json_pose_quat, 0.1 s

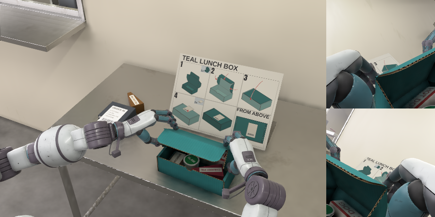R 729 -497 137, 56 41 -72, 68 27 68, 50, tips 21 23 152, 30 93 155, 6 93 155. L 759 -262 137, 46 -55 -70, -58 40 -71, 50, tips 21 -22 153, 30 -93 155, 5 -93 155. Base. Camera -169 -669 1023, 73 33 -61, 38 -93 -5
{"right": {"position": [0.729, -0.497, 0.137], "rotation": [0.139, 0.493, 0.784, 0.349], "gripper": 0.050, "thumb": [0.021, 0.023, 0.152], "index": [0.030, 0.093, 0.155], "middle": [0.006, 0.093, 0.155]}, "left": {"position": [0.759, -0.262, 0.137], "rotation": [0.097, -0.393, 0.832, -0.378], "gripper": 0.050, "thumb": [0.021, -0.022, 0.153], "index": [0.030, -0.093, 0.155], "middle": [0.005, -0.093, 0.155]}, "base": [0.000, 0.000, 0.000]}

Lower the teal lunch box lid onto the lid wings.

{"right": {"position": [0.728, -0.496, 0.138], "rotation": [0.120, 0.505, 0.787, 0.334], "thumb": [0.022, 0.023, 0.153]}, "left": {"position": [0.763, -0.245, 0.159], "rotation": [0.097, -0.396, 0.833, -0.374], "thumb": [0.022, -0.023, 0.153]}}
